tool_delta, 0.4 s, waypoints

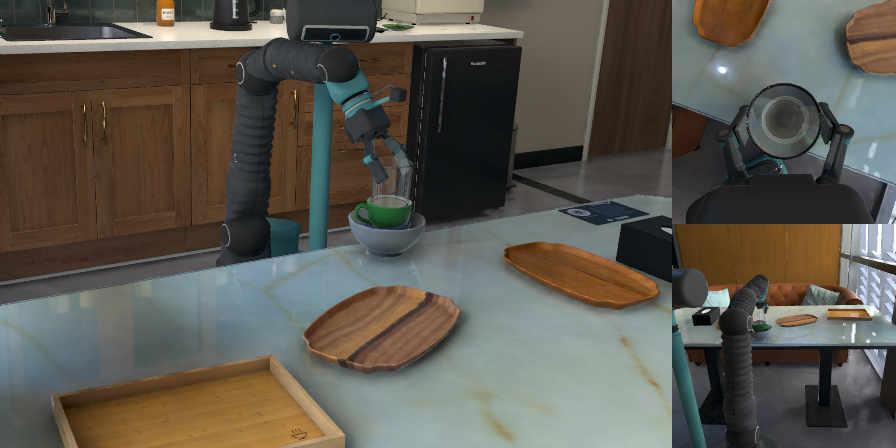R 131 431 1597, 50 79 -36, -59 0 -81, 77. Camera 591, 1 32 95, 100 -5 0

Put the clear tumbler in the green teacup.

R486500517500500500486
